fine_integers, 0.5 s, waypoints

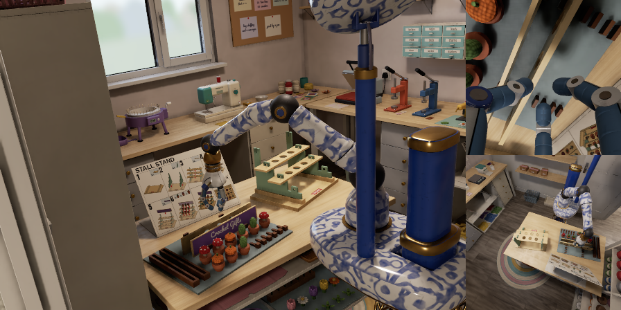R 527 305 929, 0 3 -100, 99 11 0, 25, tips 0 -21 147, 18 10 146, -18 10 146. Base. Camera -789 1047 1661, 79 -51 -33, -57 -82 -10
52711,30531,92867,-20787,-23247,-350,2540,0,-2119,14685,1791,990,14623,-1763,1039,14616,0,0,0

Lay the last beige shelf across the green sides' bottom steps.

52465,31406,90254,-20426,-23869,-36,2545,0,-2173,14710,1782,982,14624,-1757,1043,14621,-4,-7,-2
